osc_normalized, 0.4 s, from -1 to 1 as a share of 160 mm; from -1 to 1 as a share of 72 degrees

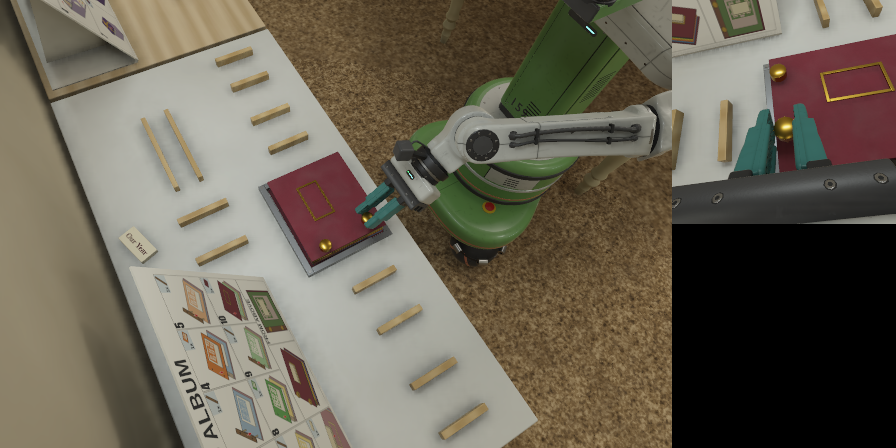R 704 189 79, 79 0 -62, 0 -100 0, 21. Base. Camera 965 440 773, -26 -34 -90, -87 50 6

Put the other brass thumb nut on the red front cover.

[-0.004, 0.008, -0.007, 0.000, 0.000, 0.000, 0.79, 0.000, 0.000, 0.000]
